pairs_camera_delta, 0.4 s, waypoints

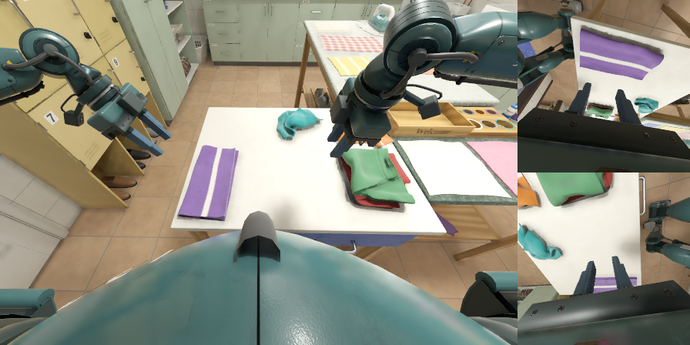R 164 -59 404, -9 46 88, -3 89 -46, 30. L -230 -71 443, 48 56 68, 4 -78 62, 45. Base. Head 0 52. Camera 1334, 0 -62 -78

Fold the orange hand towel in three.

R: position x=+0 y=+0 z=+0 | L: position x=+0 y=+0 z=+0 | base forward=+46 left=-60 turn_left=-0.6
